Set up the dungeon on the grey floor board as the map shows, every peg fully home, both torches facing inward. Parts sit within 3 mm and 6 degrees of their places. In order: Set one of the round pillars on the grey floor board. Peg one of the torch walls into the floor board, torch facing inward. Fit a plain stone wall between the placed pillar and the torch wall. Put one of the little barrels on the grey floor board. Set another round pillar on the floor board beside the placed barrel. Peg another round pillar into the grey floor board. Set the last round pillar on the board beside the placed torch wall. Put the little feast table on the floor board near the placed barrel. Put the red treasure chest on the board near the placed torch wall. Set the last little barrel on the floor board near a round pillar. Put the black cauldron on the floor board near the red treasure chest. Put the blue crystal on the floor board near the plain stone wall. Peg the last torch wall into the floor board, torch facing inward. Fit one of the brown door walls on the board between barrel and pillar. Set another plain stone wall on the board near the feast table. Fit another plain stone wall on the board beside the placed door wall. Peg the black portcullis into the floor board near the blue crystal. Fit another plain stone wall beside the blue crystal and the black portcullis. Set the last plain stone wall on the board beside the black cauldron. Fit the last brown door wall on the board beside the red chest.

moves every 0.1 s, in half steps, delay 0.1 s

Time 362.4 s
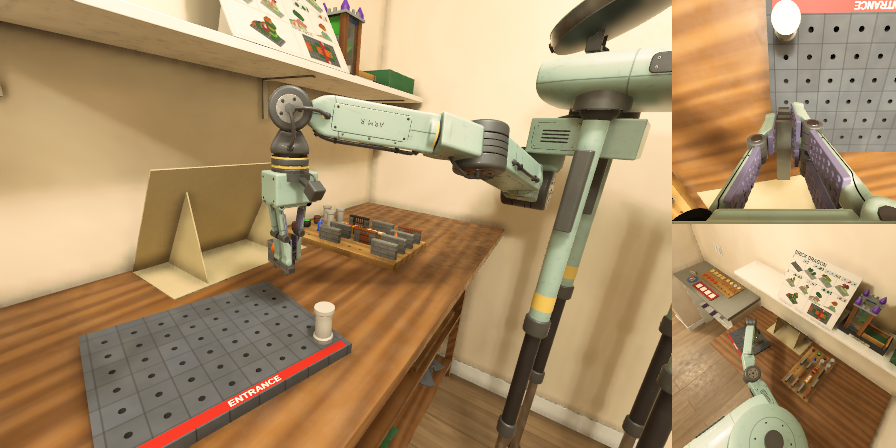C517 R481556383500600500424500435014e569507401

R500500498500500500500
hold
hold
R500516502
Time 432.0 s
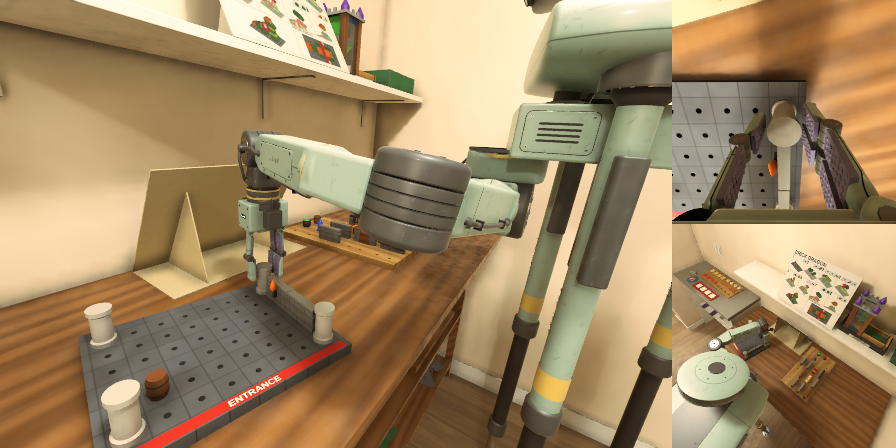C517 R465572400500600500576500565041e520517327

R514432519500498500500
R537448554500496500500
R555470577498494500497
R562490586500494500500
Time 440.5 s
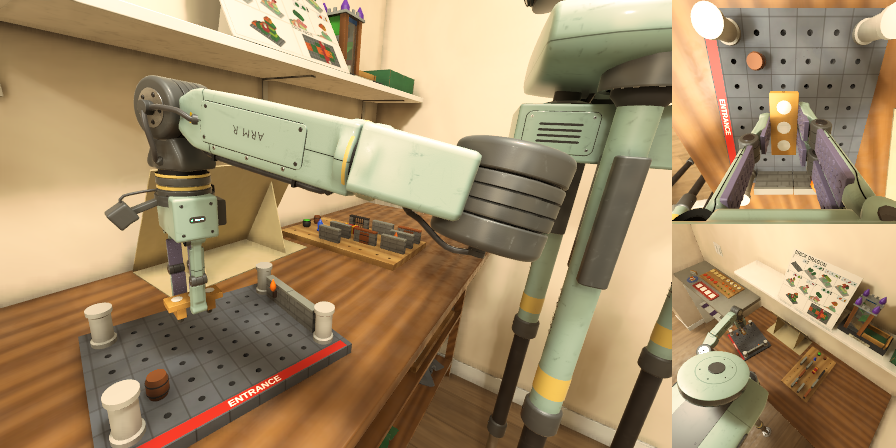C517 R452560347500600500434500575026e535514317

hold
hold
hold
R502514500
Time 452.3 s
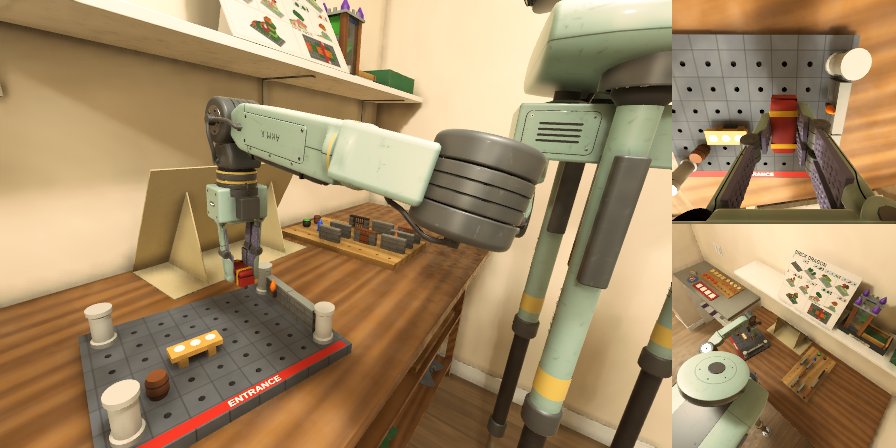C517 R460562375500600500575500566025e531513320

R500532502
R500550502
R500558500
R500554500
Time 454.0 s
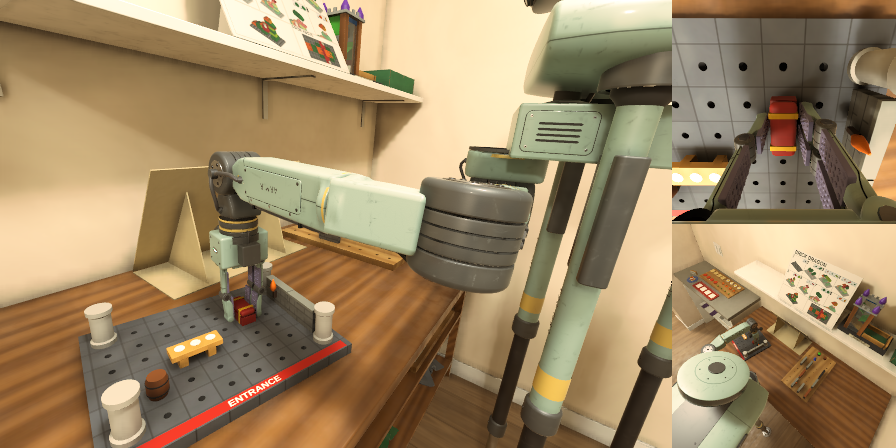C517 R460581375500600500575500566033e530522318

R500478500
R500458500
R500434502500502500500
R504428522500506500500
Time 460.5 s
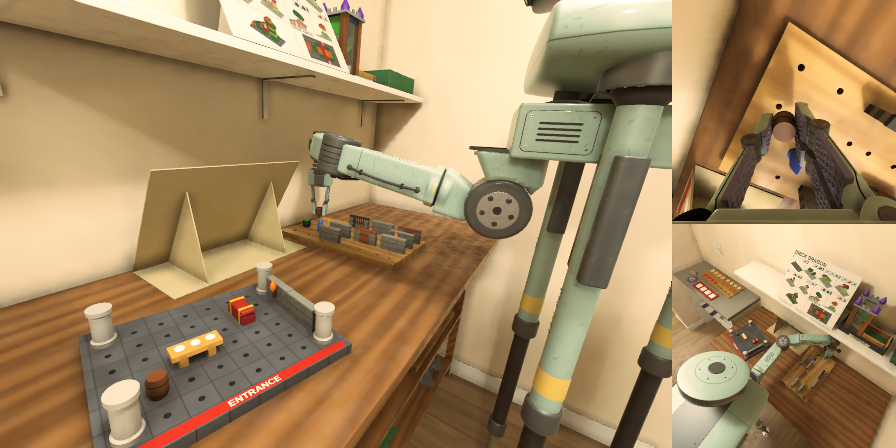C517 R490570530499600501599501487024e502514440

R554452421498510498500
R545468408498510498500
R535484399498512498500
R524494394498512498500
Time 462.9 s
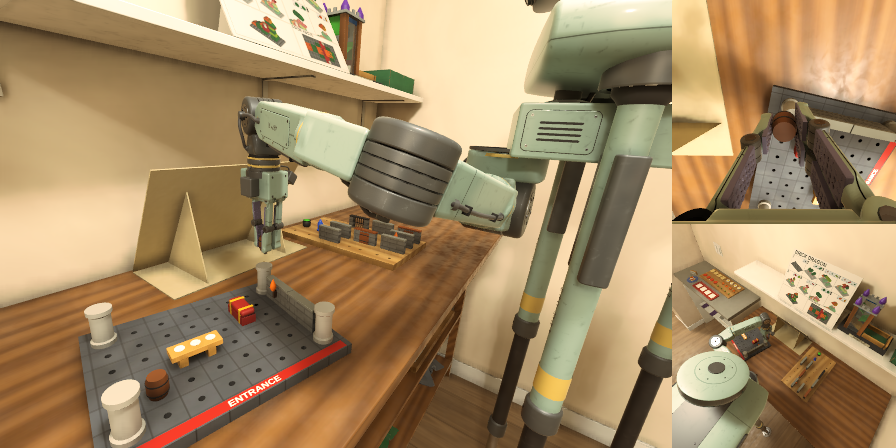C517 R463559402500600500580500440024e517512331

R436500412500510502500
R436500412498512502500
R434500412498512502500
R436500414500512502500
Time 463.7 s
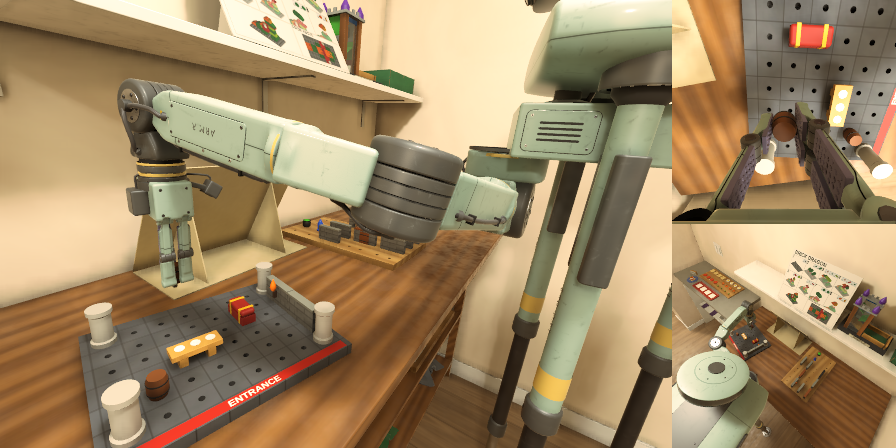C517 R435559363500600501569500427024e517515330

R469512461498506502500
R482512478
R491508493
hold
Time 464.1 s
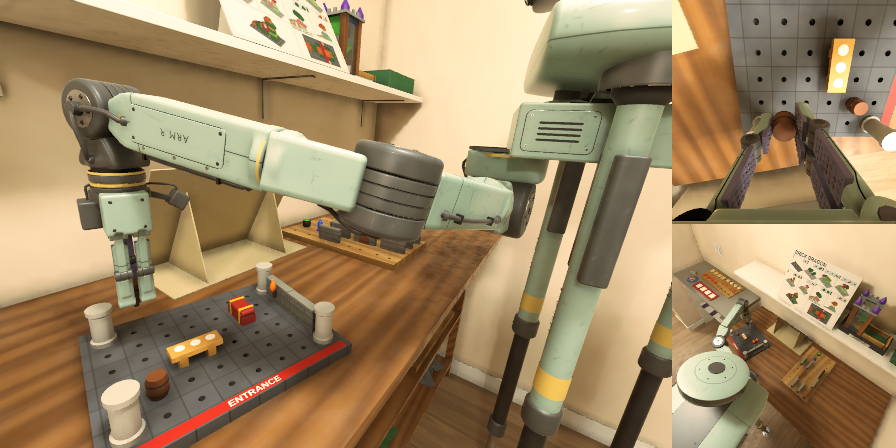C517 R428561353500600500566500425024e514516333

hold
hold
R500516500
R500534502
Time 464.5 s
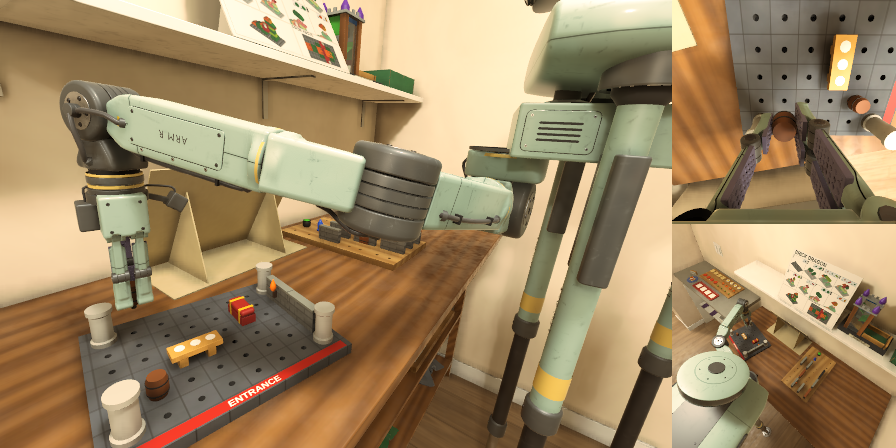C517 R427562353500600500566500425024e514516333

R500550502
R500558500
R500554500
R500542500
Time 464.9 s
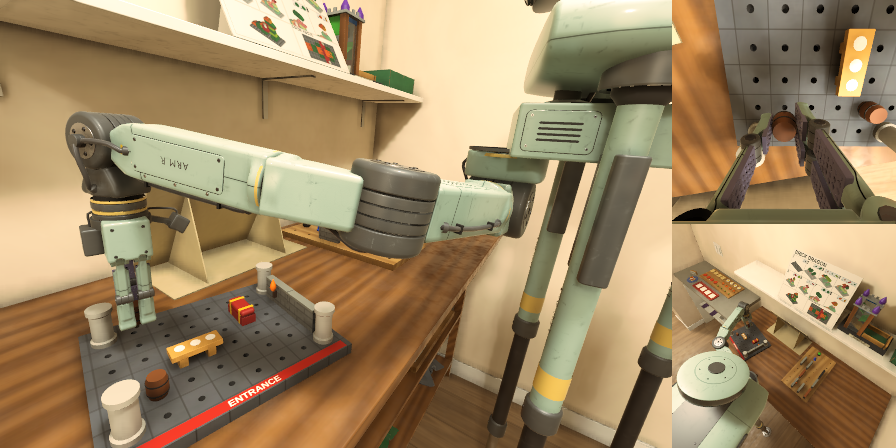C517 R427572353500600500566500425024e514522331

R500530500
R500522500
R500516500
R500516500
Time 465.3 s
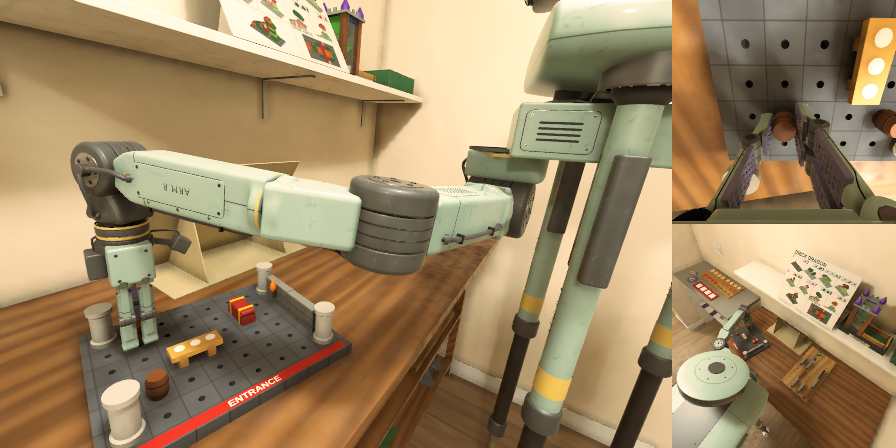C517 R427579353500600500566500425024e515525331

hold
R500504500
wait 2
R500504502500500500510
hold
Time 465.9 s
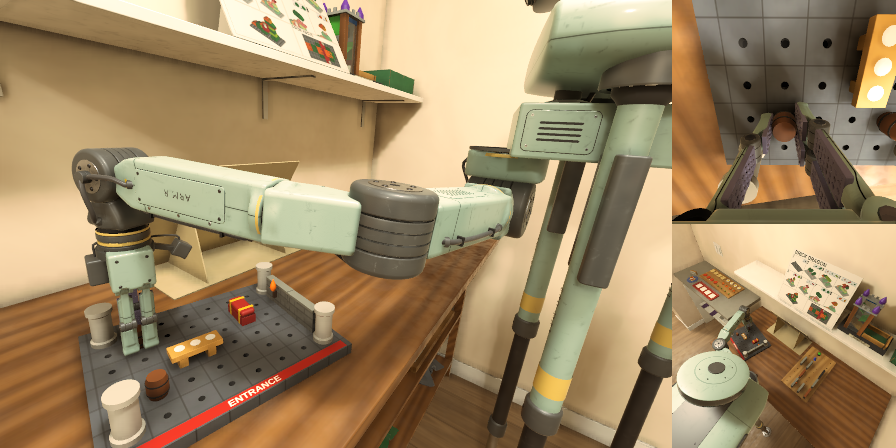C517 R427581353500600500566500425024e515526331

hold
hold
hold
hold
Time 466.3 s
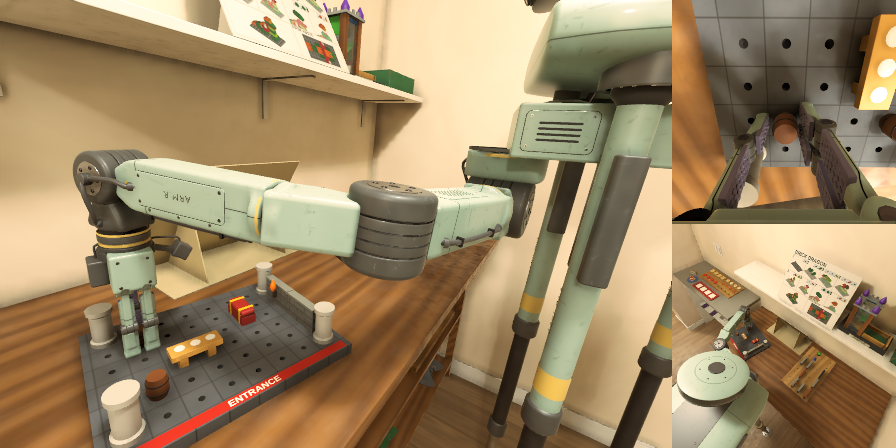C517 R427581353500600500566500425034e515526331

R500492498
R500478498
R500458502
R501436506
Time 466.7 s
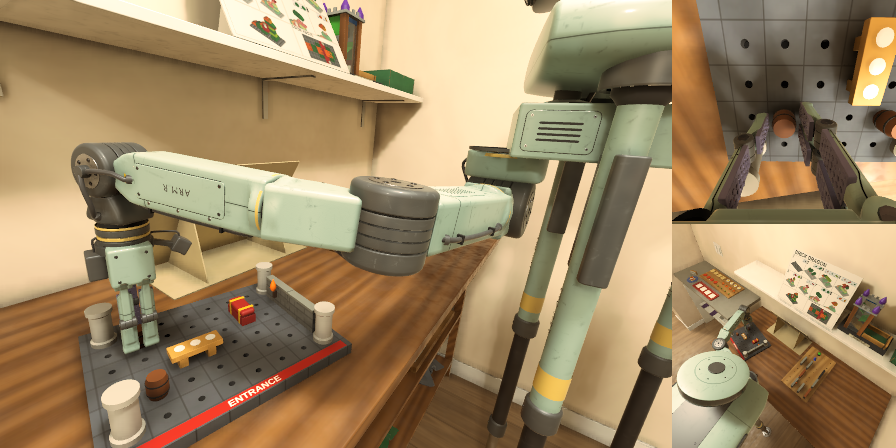C517 R427578353500600500566500425034e515525331

R510428527
R525436557500498500500
R541456582500496500500
R552478589
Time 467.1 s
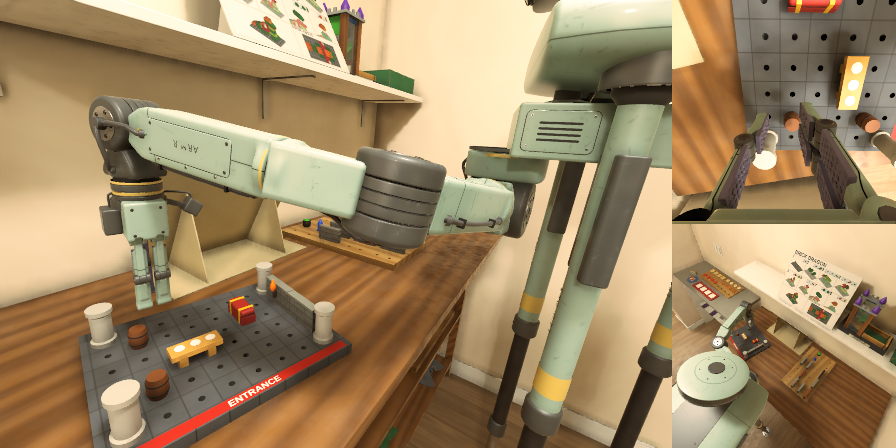C517 R431564362499600500567500425034e515518331

R560494592500496500507
R566500588500496500500
R571500585500496500500
R574500585
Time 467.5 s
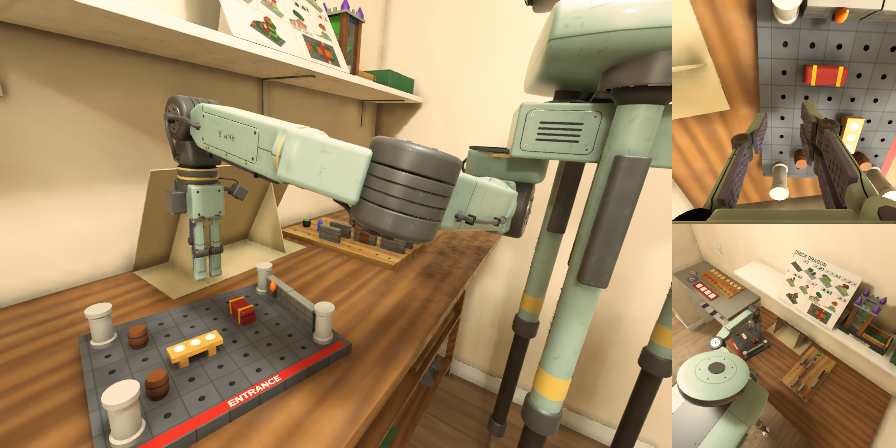C517 R445562381498600499569500427041e518515329

R575500581500496500500
R577502579
R579502578500496498500
R583502578e489498511
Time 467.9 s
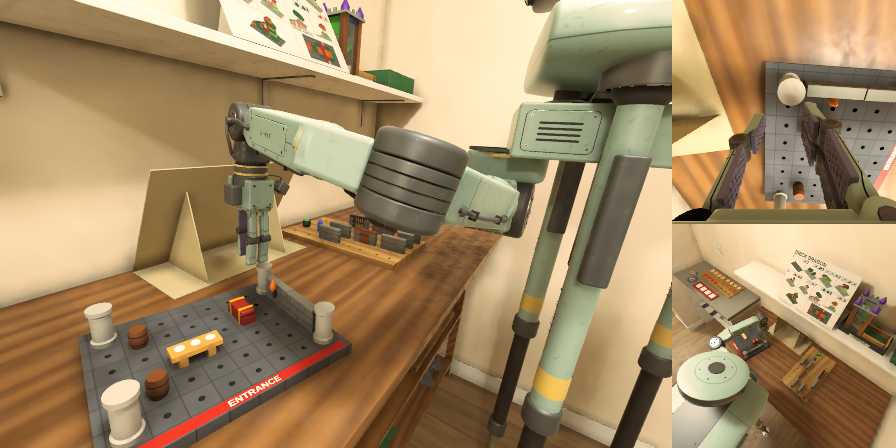C517 R461562398497600498571500429041e519513329

R583500578500498500500
R581500576500496500500
R583500578
R579500578500496500500
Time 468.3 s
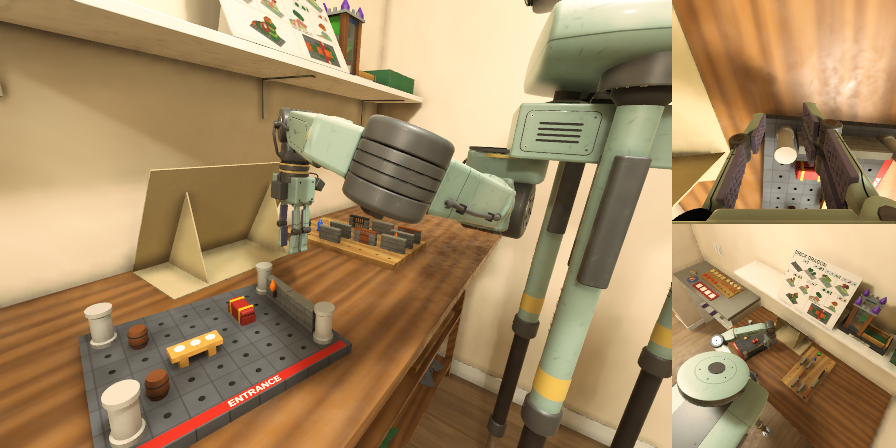C517 R480562415497600497572500431041e516511333

R577502581
R575502583500496500500
R568500587
R562500592500496498500
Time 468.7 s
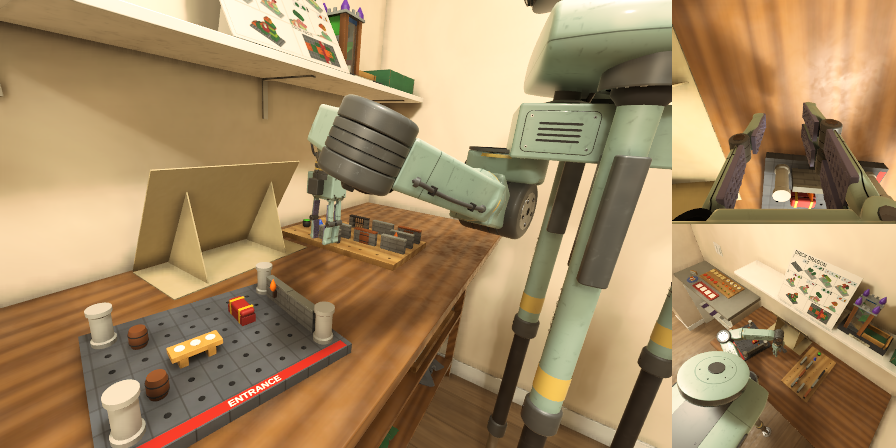C517 R497562433496600496574500433041e508506343

R551500597
R539500604500498500500
R524500609500496500500
R506500609502496500500
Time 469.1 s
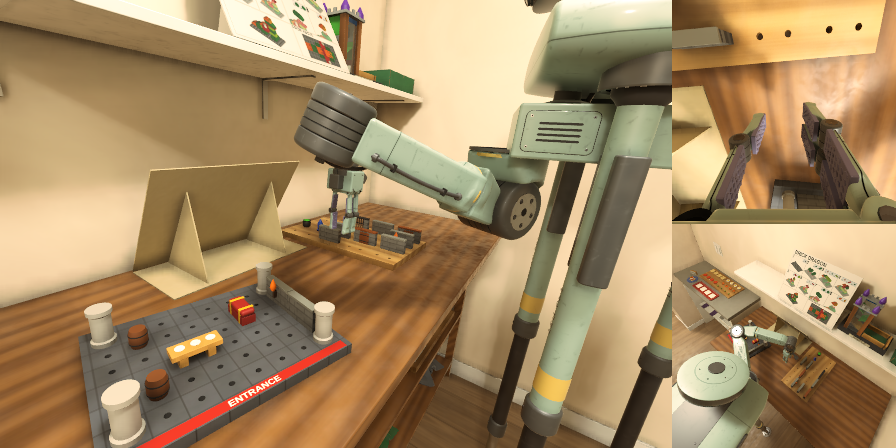C517 R507562454496600495576499435041e499500365

R490500608502498502500e468526608
R474500606500498502500e472536606
R462502605500496500500e484526603
R454500602e497510596
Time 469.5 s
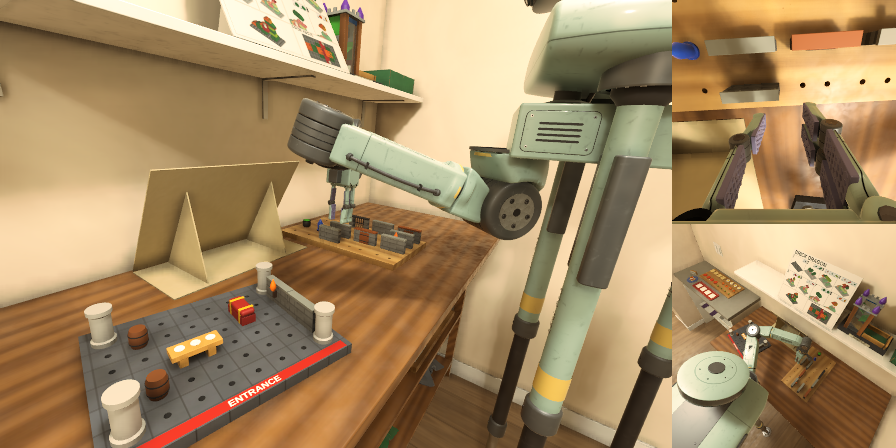C517 R504562478496600494578499437041e493503390

R447500598502496502500e504508591
R439502595
R435504590500498502500
R431506590500496502500e521506594
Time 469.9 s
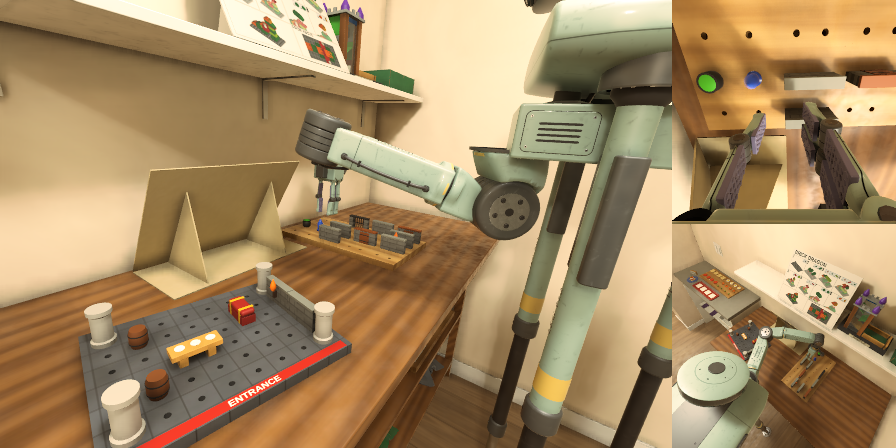C517 R493562499496600493579499439041e493505411

R434508582
R442506567502498504500
R455510548
R469512531
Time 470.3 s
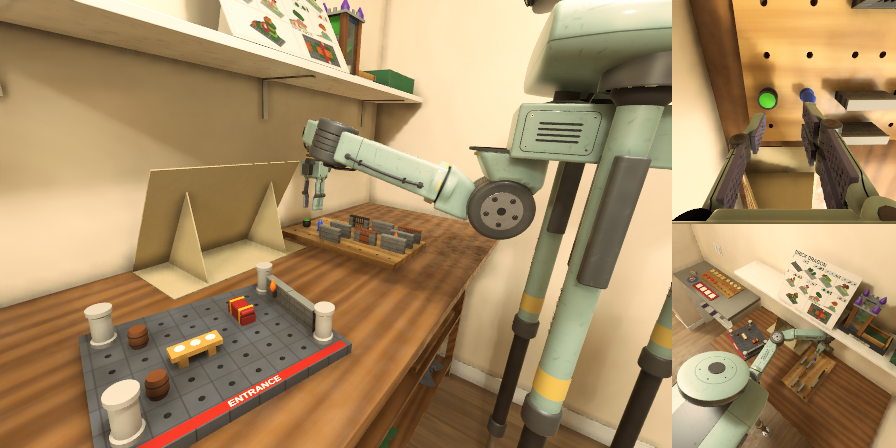C517 R481564516496600492581499441041e499508430

R480508516
hold
R498502500
hold
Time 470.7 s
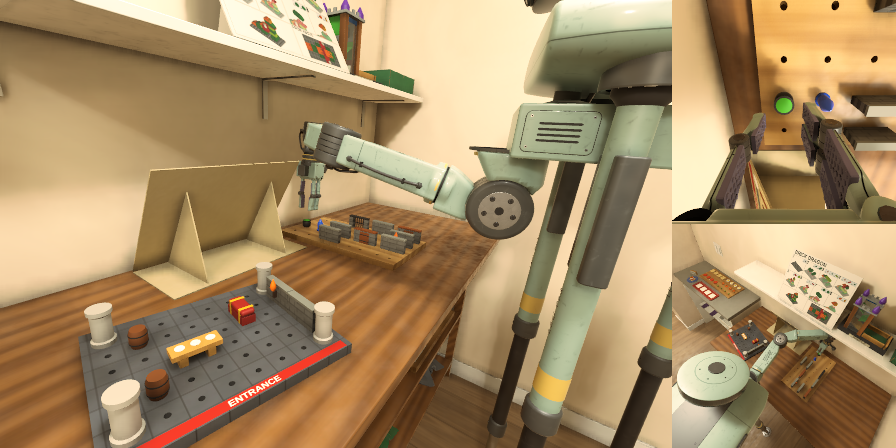C517 R478565520495600493581500441041e501510436

hold
R498514500
R498528500
R500546500
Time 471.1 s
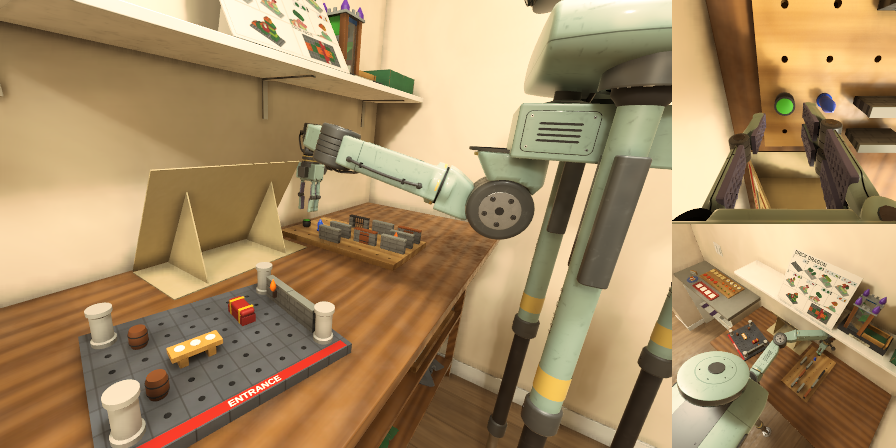C517 R478567519495600493580500441041e501511435

R500554500
R500548500
R500538498
R500524500
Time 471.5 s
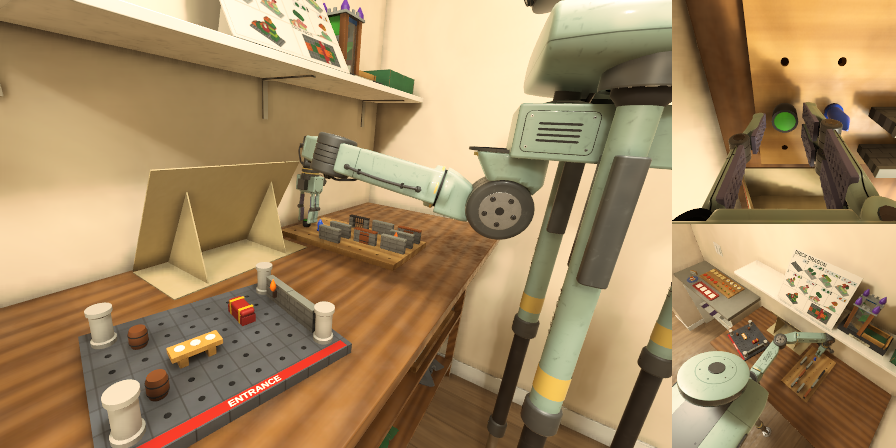C517 R478578520495600493581500441041e499515435

R500514500
R500506500
hold
hold
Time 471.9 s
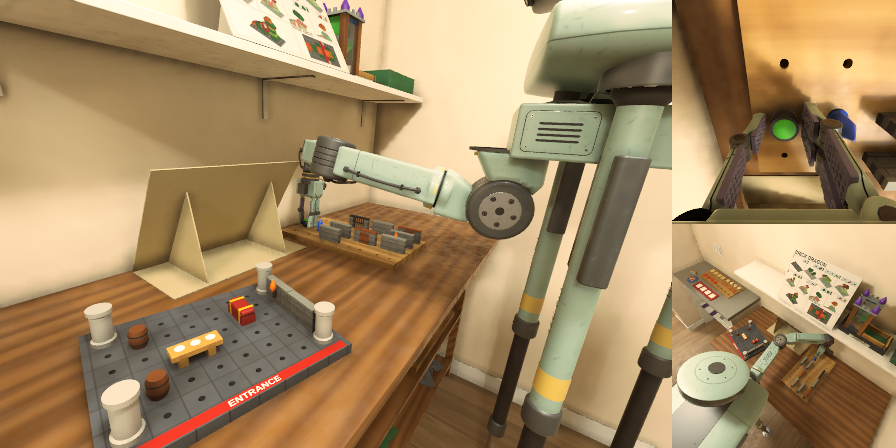C517 R478580519495600493580500441041e499517435

R498500500500498500460
hold
R500500500
hold
hold
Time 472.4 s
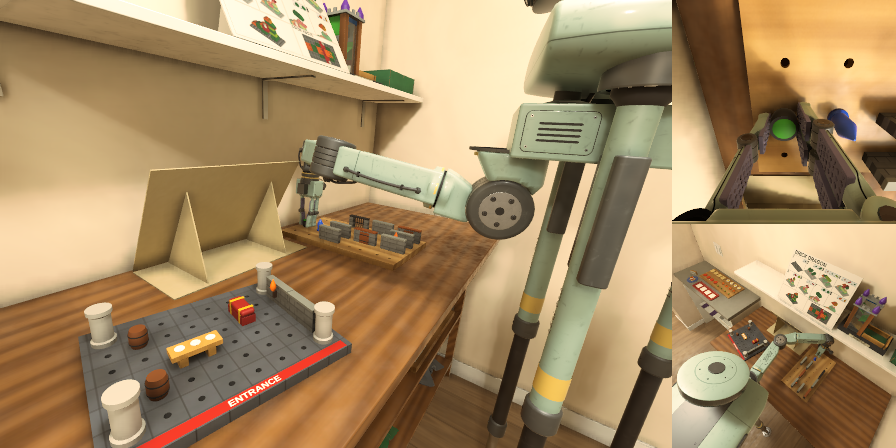C517 R478581519495600493581500441029e499517435

hold
hold
hold
hold
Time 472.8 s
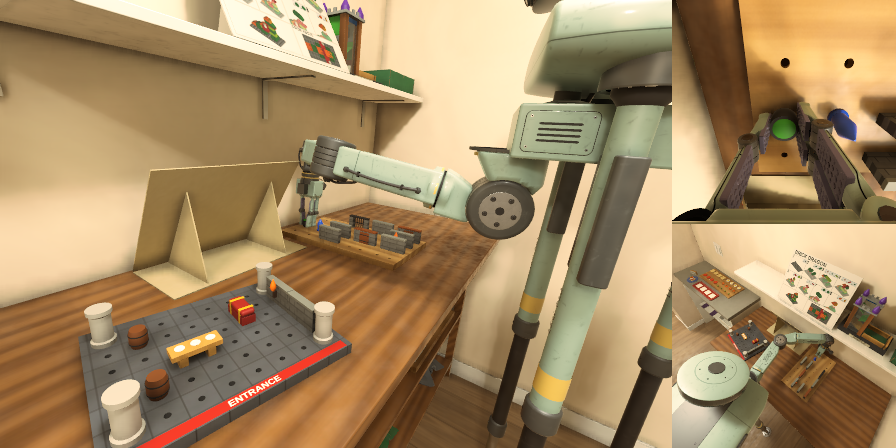C517 R478581519495600493581500441028e499517435

hold
R500486500
R502468500
R513450495500502500500
R529438487
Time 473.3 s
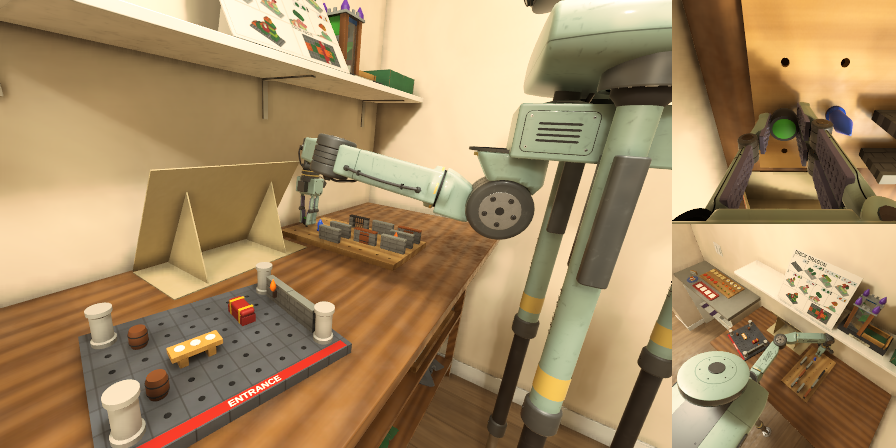C517 R478577519495600493581500441028e499516435

R547434468500502500500
R561438449498504500500
R562452433498504498500
R558468421498504498500
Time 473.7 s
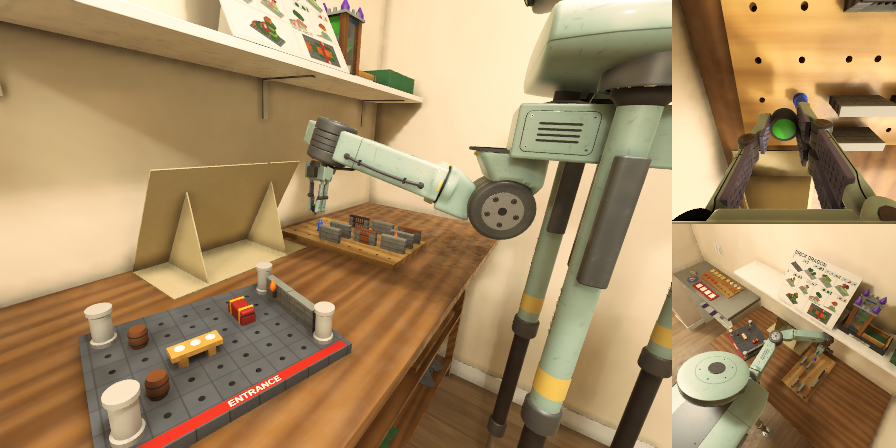C517 R488563513494600494580501439028e498507426

R549482408498504498500
R539492399498504498500
R526498394
R516500393498502498500
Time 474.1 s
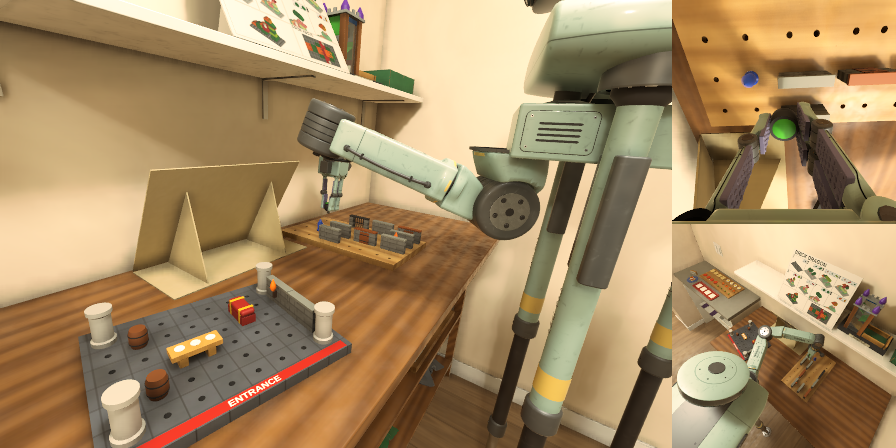C517 R498558493493600494578501437028e494501407

R504500392498504498500
R494500393498504498500
R484502390498504498500
R476502395498504498500
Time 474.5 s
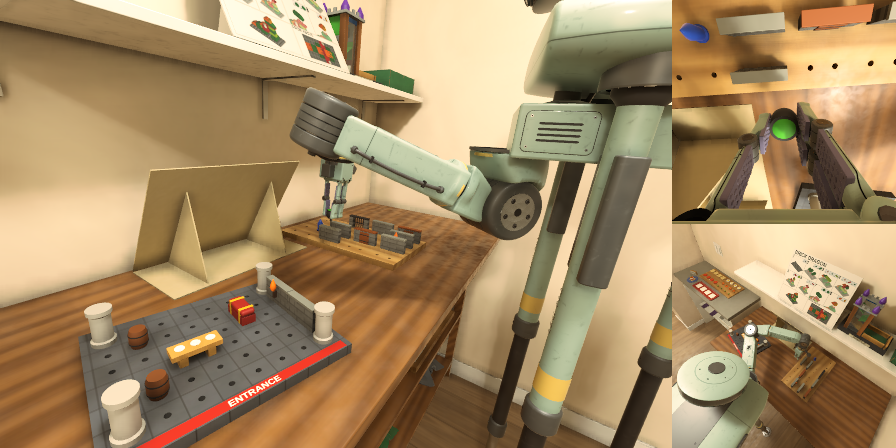C517 R499558470494600494576501435028e495499383

R468500395498504498500
R463500398500504500500
R457500400500504500500
R455500403498504500500
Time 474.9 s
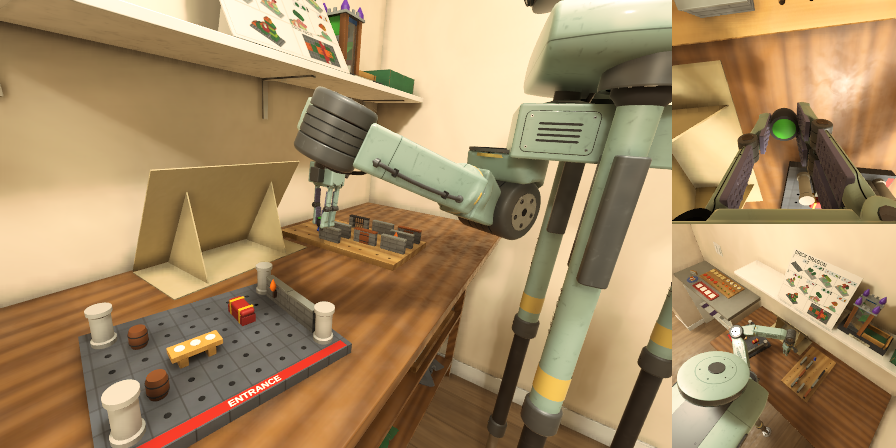C517 R493558446494600494574501433028e500502360

R453500405498504500500
R450500407
R445500405498504500500
R444500408
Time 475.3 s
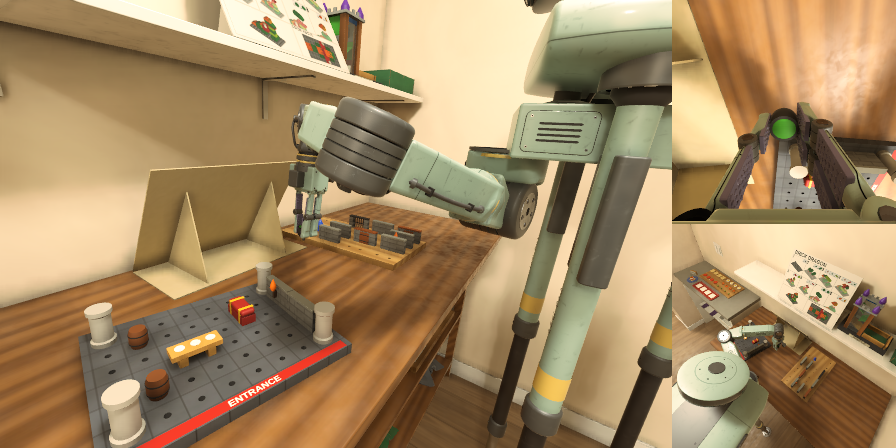C517 R482558425494600494572500431028e509507342

R442502408500504500500
R442500410500504502500
R442500410498504502500
R440500410
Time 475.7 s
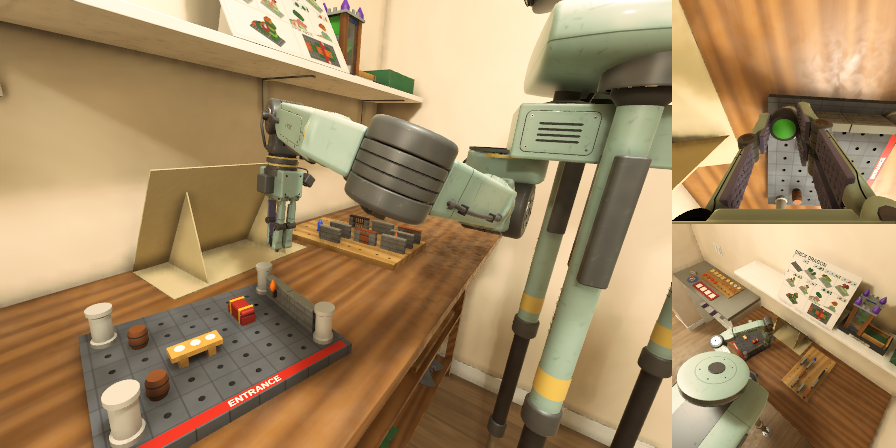C517 R469558405494600495570500428028e517511331

R440500412500504500500
R440500412
R440502412498504502500
R440504412498504502500
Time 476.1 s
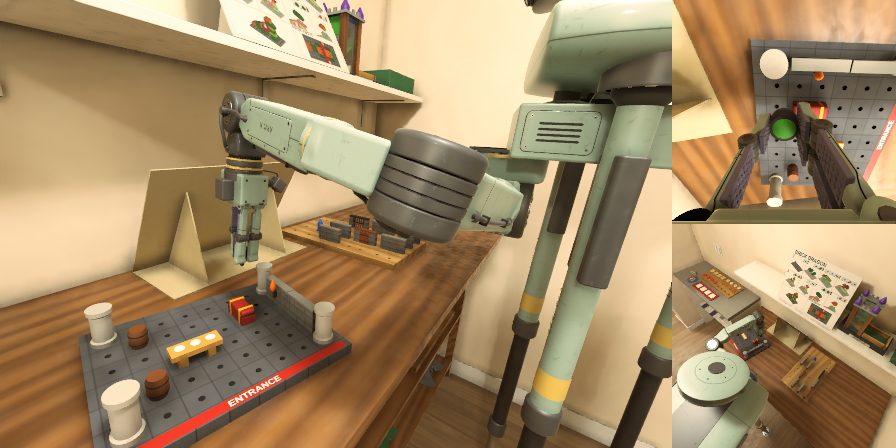C517 R456559386495600495568500426028e522514326

R447506425
R459508442500502502500
R473510463
R484512478
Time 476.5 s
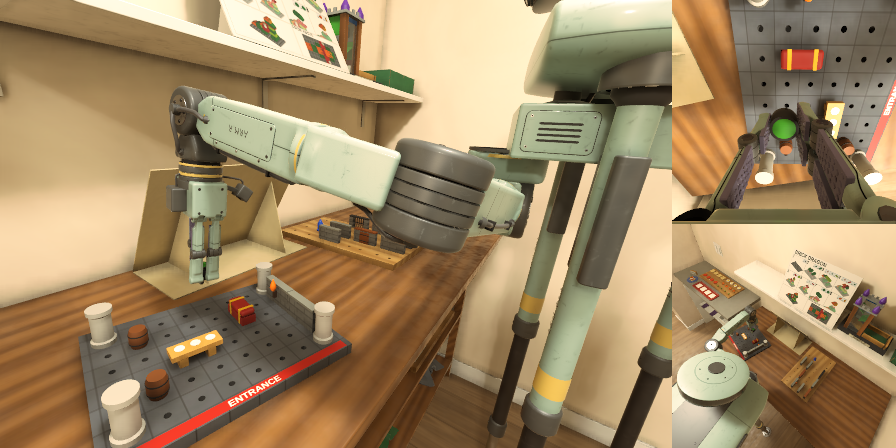C517 R444560369494600495566500425028e523516325

R493508491
hold
hold
hold
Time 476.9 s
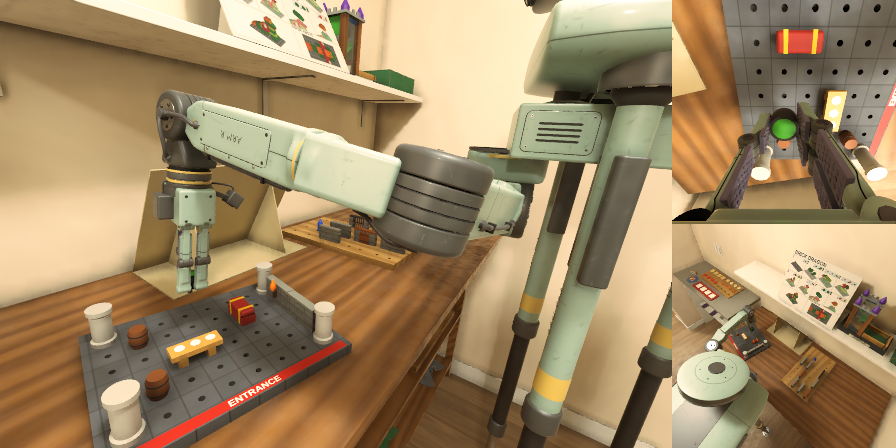C517 R442562366494600495566500425028e523517324

hold
R500514500
R500532500
R498552500
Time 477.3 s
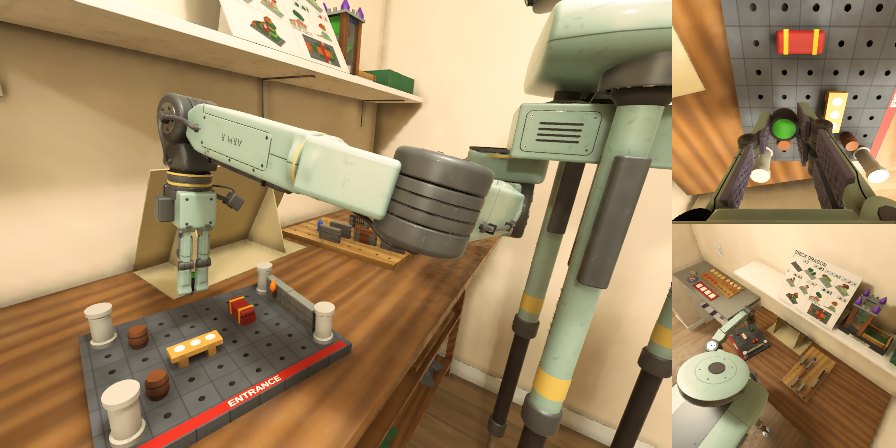C517 R442564366494600495566500425028e523517324

R500560500
R500556502
R500544500
R500530500
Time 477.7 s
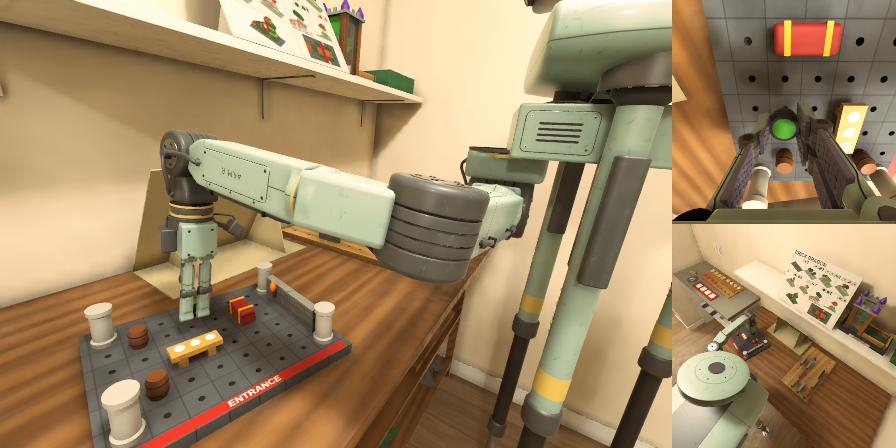C517 R442576366494600495566500425028e523523323

R500520500
R500516500
R500518502
hold
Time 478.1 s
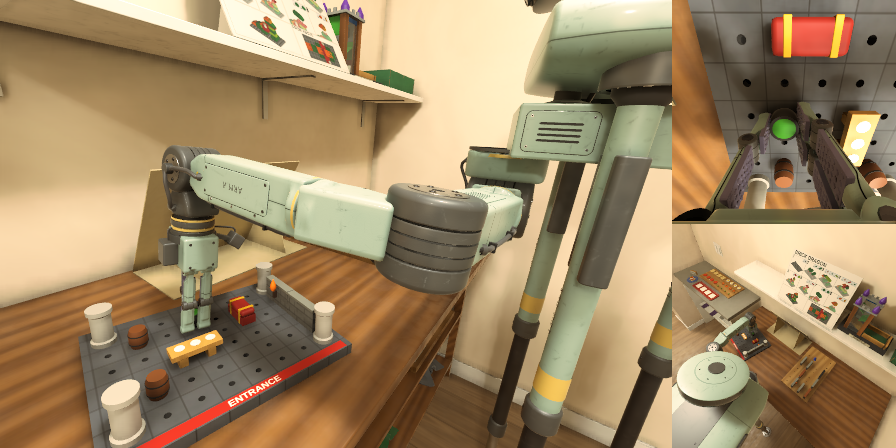C517 R442580366494600494566500425028e523525323

hold
R500504500500500500510
hold
hold
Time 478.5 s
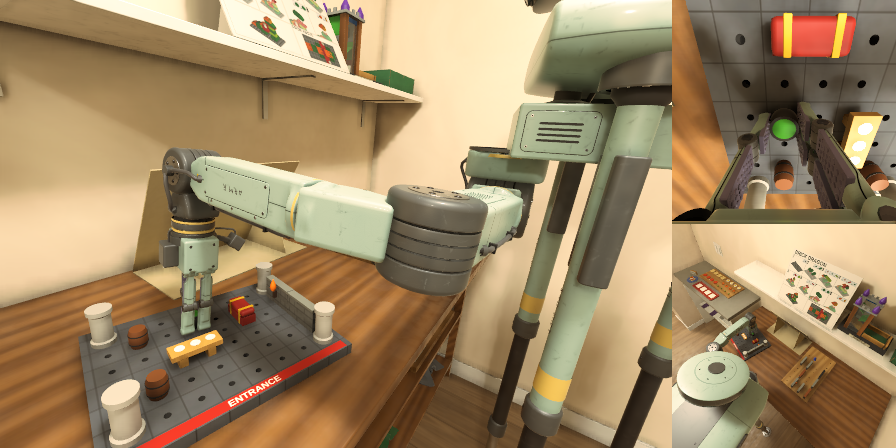C517 R442581366494600494566500425030e523526323

hold
R500496500
R500484500
R500468502
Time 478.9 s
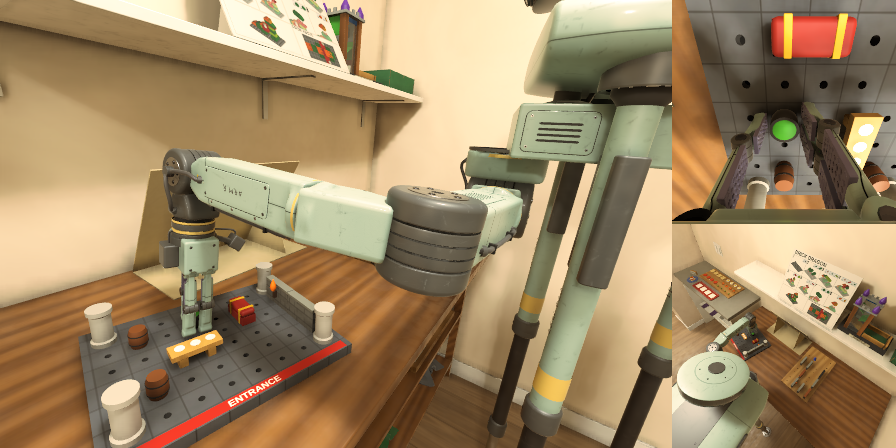C517 R442581366494600494566500425038e523526323

R503448508500490500500
R508432519500480498500
R520432546502474498500
R536444572502470498500
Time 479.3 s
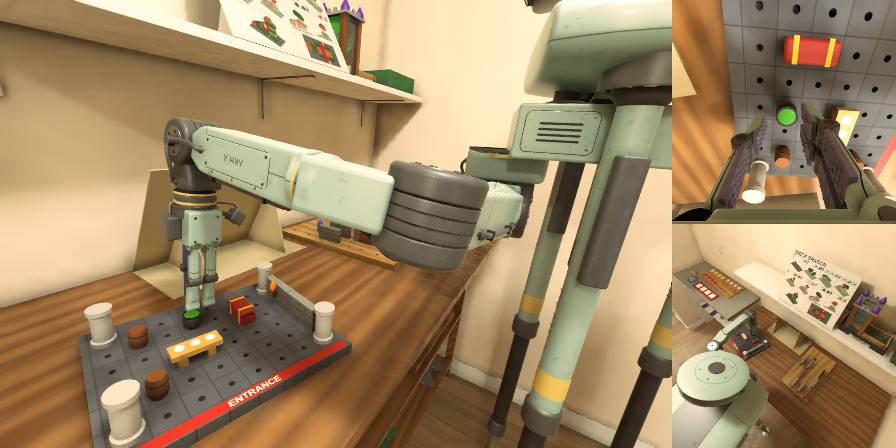C517 R443568369495600494573500432038e523520324

R548468587500468498500
R556488592500468500492
R560498590502468500500e485496515
R566500588502468498500
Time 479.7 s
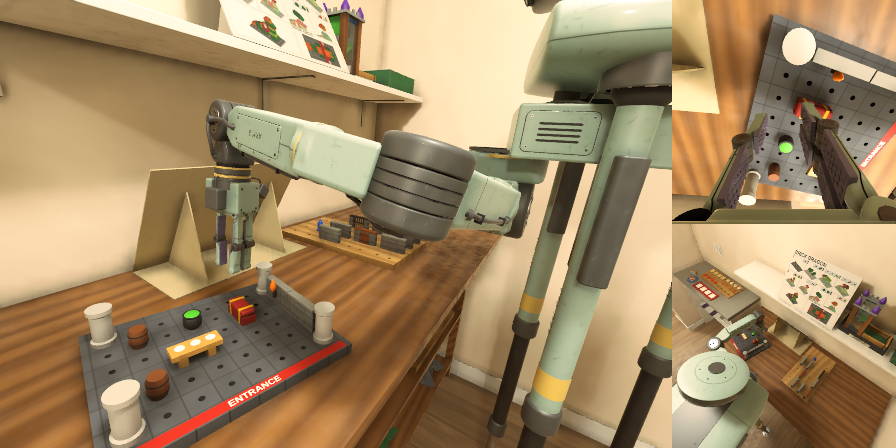C517 R455562388496600493587500451034e520514328

R571500585502468496500
R573500583504468498500
R573502581504468498500
R575500581502468498500
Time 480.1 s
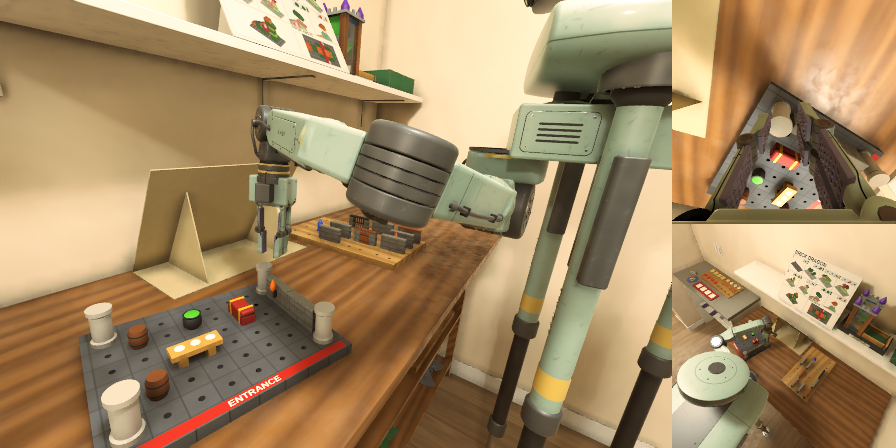C517 R470562407498600494597501474030e517512331

R577500581502468498500
R577500581502468498500
R573500583504468498500
R570502587504468498500
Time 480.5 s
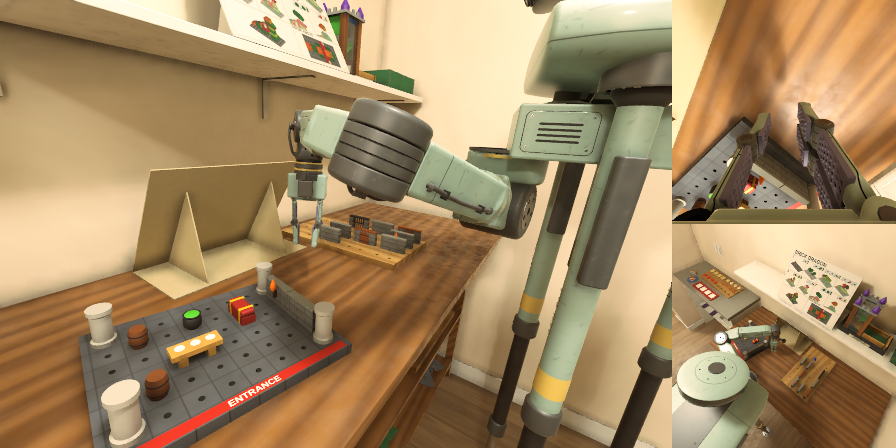C517 R487562424500600495600500498030e511507339

R564502588502468500500
R562500592502466500500
R551500595504468498500e456496584
R541500600504468498500e451514594
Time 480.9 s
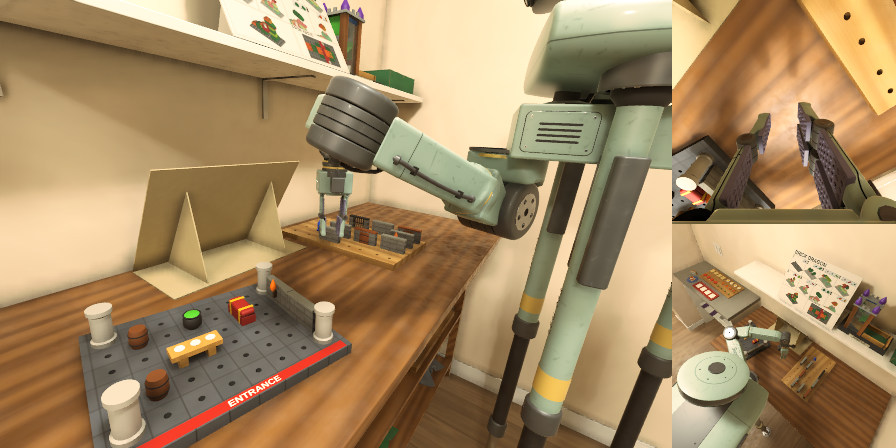C517 R502562444500600496597501523030e504500354

R526500607504468500500e459506601
R514500610502468500500e470494606
R498500610502468500500e470516608
R484500611504466500500e476524604
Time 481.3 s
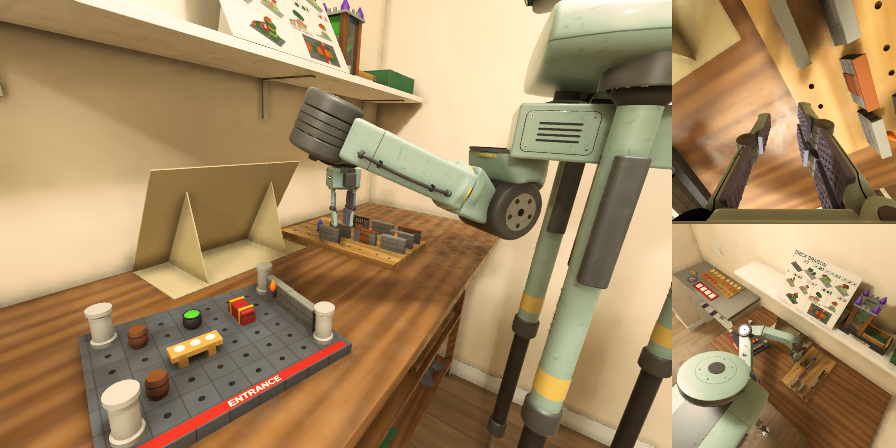C517 R507562467501600497589500546030e495500376

R472502608504466502500e489510597
R462502605504468502500e497504596
R455502600502468502500
R449506596502468502500
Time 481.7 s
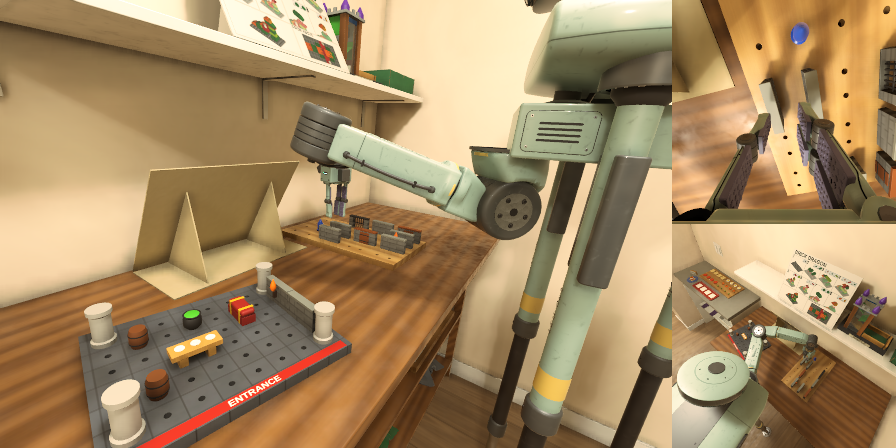C517 R501562491501600498575500566030e493503399

R452508582504474502500
R460508565504478502500
R470508543502486502500
R482510524502492502500
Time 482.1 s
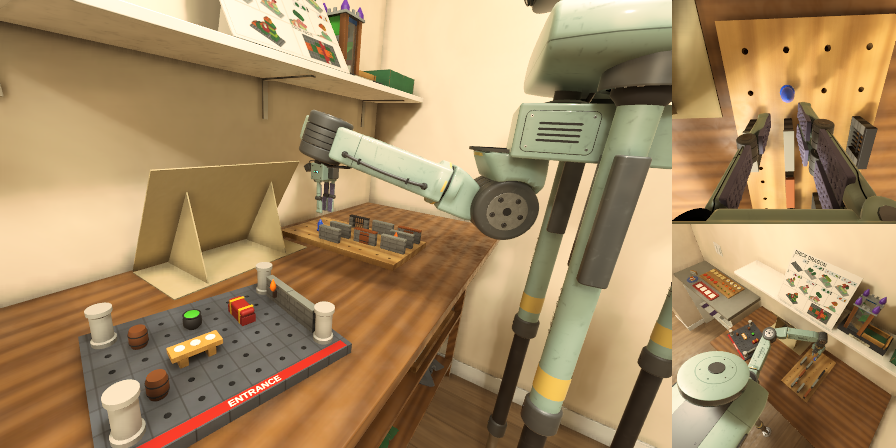C517 R492564508501600499561500579030e495505417

R489508511
hold
hold
hold
R500512500
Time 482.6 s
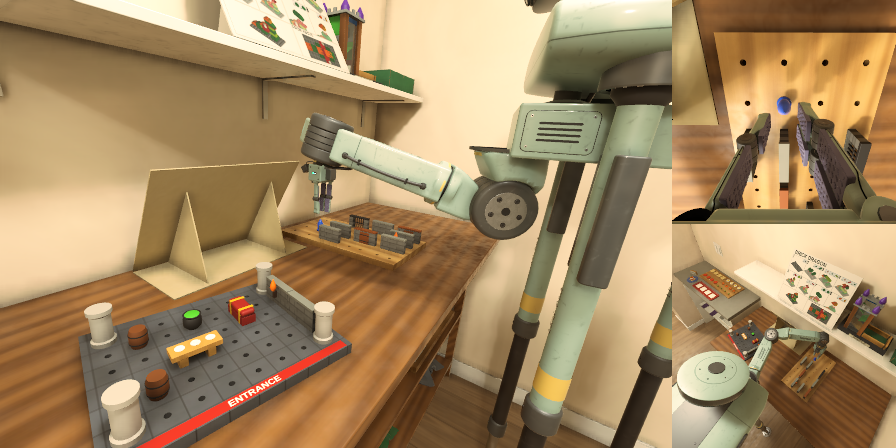C517 R491565510500600500559500581030e495507420

R500528500
R500544500
R498552500
R500548500
